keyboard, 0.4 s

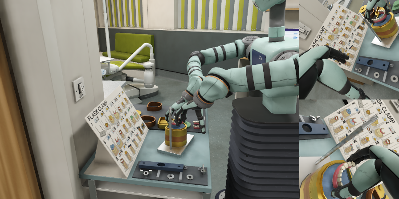R 110 497 1022, -6 100 2, -98 -5 -20, 61, tips 13 2 105, 18 75 106, 4 77 105. L 127 377 729, 0 100 0, 71 0 -70, 81, tips 13 10 103, 18 -89 104, 3 -90 105. Base. Camera 1396, -1 35 94, 100 4 0

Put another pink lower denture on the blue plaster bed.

R> f12 e1 j1 x15
